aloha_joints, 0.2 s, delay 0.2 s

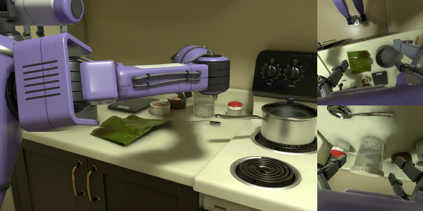R joints 101 63 -69 85 -127 58 -123, 833 -185 91, 70 0 -71, 0 100 0, 128. L joints 154 86 -77 125 -44 103 -101, 352 144 342, 0 0 -100, 0 100 0, 128. Torso joints 417. Camera -377 -715 452, 82 50 -29, 52 -86 -2
[2.691, 1.496, -1.342, 2.181, -0.764, 1.800, -1.771, 1.00, 1.767, 1.097, -1.212, 1.486, -2.214, 1.013, -2.155, 1.00, 0.417]

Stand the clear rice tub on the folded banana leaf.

[2.690, 1.496, -1.342, 2.181, -0.764, 1.799, -1.772, 1.00, 1.746, 0.997, -1.229, 1.302, -2.224, 0.920, -2.218, 1.00, 0.417]
